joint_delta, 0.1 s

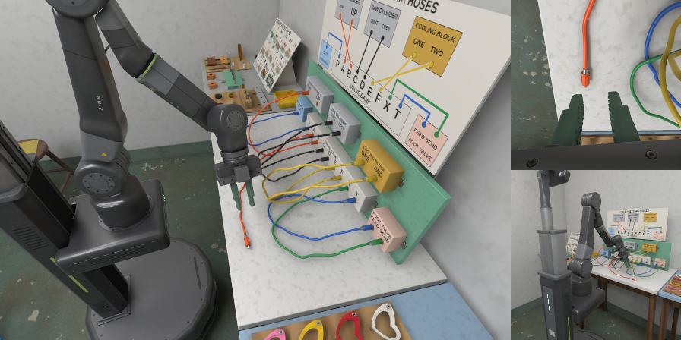R joints 9 21 116 -38 43 108, 400 -200 903, 3 -43 -90, 100 3 1, 25. Torso joints 380. Base. Camera 278 -635 1439, 24 70 -68, 94 -33 0

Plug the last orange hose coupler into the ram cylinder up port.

R542548514459460574500 B500500500
